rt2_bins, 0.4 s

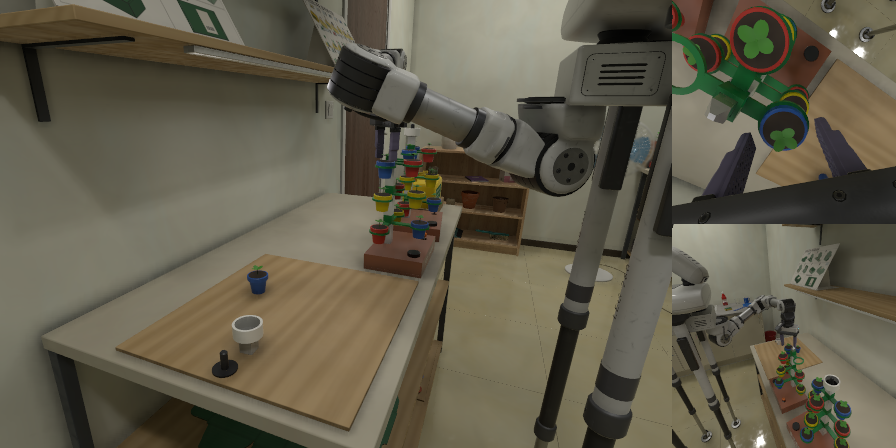R 595 -216 311, 1 0 -100, -71 70 -1, 62. Base. Camera 329 758 434, 37 -88 -30, -92 -39 1

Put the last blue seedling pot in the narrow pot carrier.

0 154 165 145 128 128 128 112 128 128 128
